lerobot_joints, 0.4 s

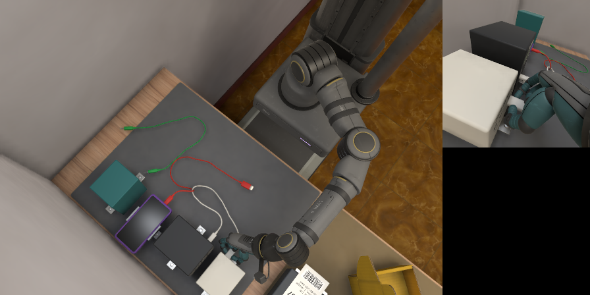R joints -69 89 -91 71 51 69 109, 596 146 43, 50 1 -86, -7 -100 -5, 7, tips 14 25 90, 15 52 93, 6 38 53. Torso joints 518. Base. Camera 649 143 1158, -24 -18 -96, -64 77 1
{"j1.pos": -68.7, "j2.pos": 88.7, "j3.pos": -91.5, "j4.pos": 71.4, "j5.pos": 51.3, "j6.pos": 68.6, "j7.pos": 109.0, "grip.pos": 9, "thumb_x.pos": 13.5, "thumb_y.pos": 25.4, "thumb_z.pos": 90.4, "index_x.pos": 14.7, "index_y.pos": 52.2, "index_z.pos": 92.8, "middle_x.pos": 5.6, "middle_y.pos": 37.5, "middle_z.pos": 53.0, "t1.pos": 517.5, "forward.pos": 0.0, "left.pos": 0.0, "turn_left.pos": 0.0}

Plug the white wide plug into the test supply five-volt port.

{"j1.pos": -68.6, "j2.pos": 88.7, "j3.pos": -91.5, "j4.pos": 71.3, "j5.pos": 51.3, "j6.pos": 68.7, "j7.pos": 109.1, "grip.pos": 19, "thumb_x.pos": 13.0, "thumb_y.pos": 19.7, "thumb_z.pos": 90.4, "index_x.pos": 13.7, "index_y.pos": 59.3, "index_z.pos": 91.8, "middle_x.pos": 5.6, "middle_y.pos": 36.0, "middle_z.pos": 58.5, "t1.pos": 517.5, "forward.pos": -0.1, "left.pos": 0.0, "turn_left.pos": 0.0}
